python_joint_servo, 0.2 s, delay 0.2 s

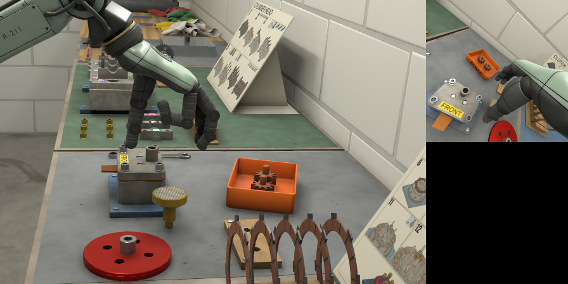R joints -10 5 115 10 -84 -14, 562 142 138, 0 0 -100, 89 45 0, 95, tips 19 1 151, 30 114 150, 8 115 150, -13 48 79. Torso joints 771. Camera 911 -761 452, -27 91 -31, 95 30 5
arm.servo_j([-0.180, 0.081, 2.002, 0.171, -1.459, -0.249])
arm.gripper.move(0.095)
arm.move_thumb(0.019, 0.001, 0.151)
arm.move_index(0.030, 0.114, 0.150)
arm.move_middle(0.008, 0.115, 0.150)
arm.move_ring(-0.013, 0.048, 0.079)
torso.move(0.771)

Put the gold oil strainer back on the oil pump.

arm.servo_j([-0.069, 0.109, 1.903, 0.239, -1.410, -0.361])
arm.gripper.move(0.080)
arm.move_thumb(0.019, 0.006, 0.149)
arm.move_index(0.030, 0.104, 0.150)
arm.move_middle(0.008, 0.104, 0.150)
